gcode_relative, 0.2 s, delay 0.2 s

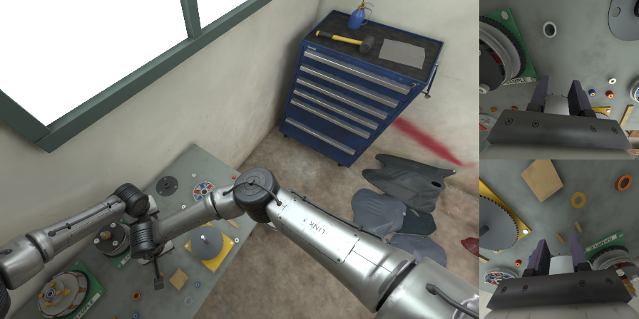R 408 174 88, -2 8 -100, -14 99 8, 35. L 546 193 82, 1 9 -100, 13 -99 -8, 36. Base. Head -24 59. Camera 222 -27 825, 47 -21 -85, -41 -91 0

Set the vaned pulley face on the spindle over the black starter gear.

T1 G91 G1 X-17.4 Y-34.1 Z18.8 A-0.7 B-0.2 C2.6 S35.1
T2 G91 G1 X-18.1 Y-27.6 Z21.0 A-1.1 B-0.3 C2.8 S35.6
